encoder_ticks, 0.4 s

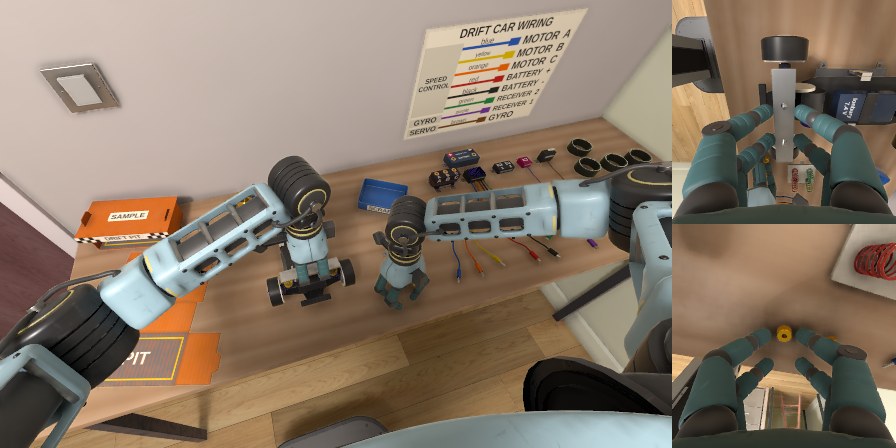R joints 69 56 -104 108 -106 72 -49, 358 -243 21, -17 -4 -98, 26 -97 0, 25, tips 19 -21 131, 19 20 131, -19 20 131, -19 -20 131. L joints 57 2 -72 82 -125 100 71, 424 -63 124, 0 0 -100, 100 -1 0, 21, tips 19 18 131, 19 -19 131, -19 -17 131, -19 19 131. Torso joints 763. Base. Head -17 53. Camera 125 -24 655, 58 -18 -80, -29 -96 0
2831,2687,861,3277,844,2863,1492,25,19,-21,131,19,20,131,-19,20,131,-19,-20,131,2698,2070,1231,2983,623,3183,2856,21,19,18,131,19,-19,131,-19,-17,131,-19,19,131,763,0,0,2048,1853,2648

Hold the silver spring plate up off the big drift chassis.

2831,2686,862,3275,845,2863,1491,25,19,-21,131,19,20,131,-19,20,131,-19,-19,130,2696,2070,1228,2979,621,3177,2852,2,19,4,126,19,0,124,-19,3,123,-19,-1,123,763,0,0,2048,1853,2647
